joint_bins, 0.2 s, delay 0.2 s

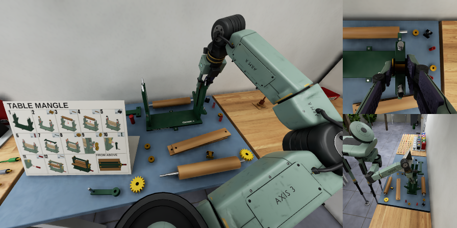R joints 82 104 -64 95 -81 92 19, 720 -256 230, 39 -1 -92, -1 -100 1, 25. Torso joints 601. Base. Camera 236 -15 516, 72 -13 -68, -18 -98 0

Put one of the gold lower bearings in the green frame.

143 112 131 153 109 103 134 1 128 128 128 128
